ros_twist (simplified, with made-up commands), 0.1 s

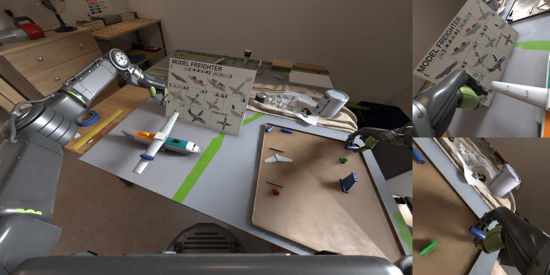R 472 -666 35, -1 0 -100, 100 -3 -1, 24, tips 15 27 124, 24 66 126, 6 66 126, -9 40 66, -22 39 59. L 647 208 151, 1 0 -100, -52 85 -1, 0, tips 15 -42 124, 24 -50 125, 6 -50 125, -10 -42 60, -21 -40 55. Base. Head 0 49. Camera 100 -2 534, 65 0 -76, 0 -100 0

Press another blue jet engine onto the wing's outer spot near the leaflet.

right_twist: {linear: {x: 0.000, y: 0.000, z: 0.000}, angular: {x: 0.00, y: 0.00, z: 0.00}}
right_gripper: {position: 0.021}
right_thumb: {thumb_x: -0.001, thumb_y: 0.036, thumb_z: 0.000}
right_index: {index_x: 0.000, index_y: -0.030, index_z: 0.000}
right_middle: {middle_x: 0.000, middle_y: -0.030, middle_z: 0.000}
right_ring: {ring_x: 0.000, ring_y: 0.000, ring_z: 0.000}
right_little: {little_x: 0.000, little_y: 0.000, little_z: 0.000}
left_twist: {linear: {x: 0.000, y: 0.000, z: 0.000}, angular: {x: 0.00, y: 0.00, z: 0.00}}
left_gripper: {position: 0.000}
left_thumb: {thumb_x: 0.000, thumb_y: 0.000, thumb_z: 0.000}
left_index: {index_x: 0.000, index_y: 0.000, index_z: 0.000}
left_middle: {middle_x: 0.000, middle_y: 0.000, middle_z: 0.000}
left_ring: {ring_x: 0.000, ring_y: 0.000, ring_z: 0.000}
left_little: {little_x: 0.000, little_y: 0.000, little_z: 0.000}
cmd_vel: {linear: {x: 0.000, y: 0.000}, angular: {z: 0.00}}
head: {pan: 0.00, tilt: 0.00}
